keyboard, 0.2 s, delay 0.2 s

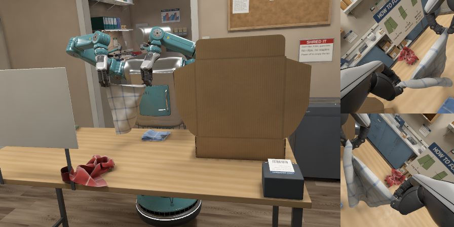R -323 213 1377, 4 98 17, -8 18 -98, 0, tips 16 40 123, 21 55 124, 4 56 124. L -113 214 1323, 3 98 17, 39 -17 90, 0, tips 14 -42 122, 21 -54 124, 4 -54 124. Base. Camera 536, -2 27 96, 100 7 0

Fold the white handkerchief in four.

R> d9 r5 q6 x1 L> d4 f8 w1 i1 q1 j4
